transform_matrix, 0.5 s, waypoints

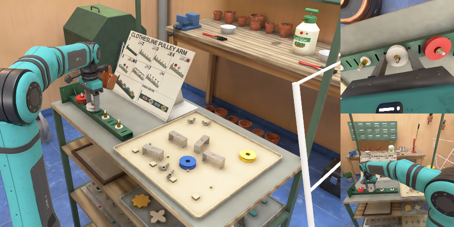R 435 425 44, 0 0 -100, -7 100 0, 55. Camera -21 -685 667, 53 69 -49, 80 -61 2
matrix: -0.997 -0.072 -0.003 0.435 -0.072 0.997 -0.002 0.425 0.004 -0.002 -1.000 0.044; gripper: 0.055

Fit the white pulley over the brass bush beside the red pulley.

matrix: -0.997 -0.073 0.000 0.435 -0.073 0.997 -0.006 0.425 0.000 -0.006 -1.000 0.043; gripper: 0.070
